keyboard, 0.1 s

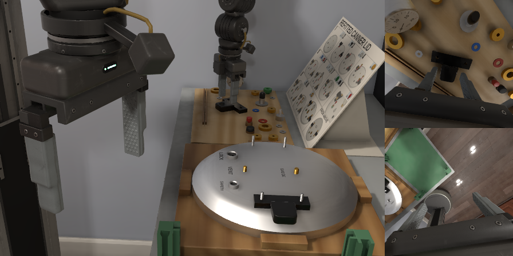R -89 232 394, 0 100 0, -50 0 -86, 110. L 115 516 1313, 0 100 0, 46 0 -89, 55. Base. Camera 567, 1 43 90, 100 -2 0

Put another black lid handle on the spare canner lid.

L> f5
